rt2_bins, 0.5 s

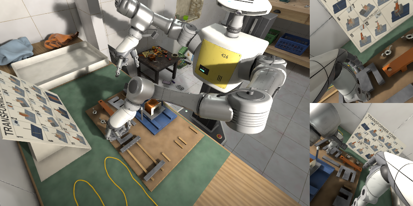R 535 -219 181, 0 0 -100, 100 -2 0, 72, tips 9 -9 133, 16 111 135, 7 47 80, -11 43 71. L 714 -50 28, 2 0 -100, -100 0 -2, 59, tips 12 -10 134, 25 -86 135, 7 -86 135, -11 -44 64. Base. Camera 844 303 602, -46 -49 -74, -75 66 3

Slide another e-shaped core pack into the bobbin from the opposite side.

0 128 128 128 128 128 128 80 128 128 128 128 128 128 128 128 128 128 128 128 125 122 128 128 128 128 146 128 128 128 128 128 128 128 128 128 128 127 126 128 128 128
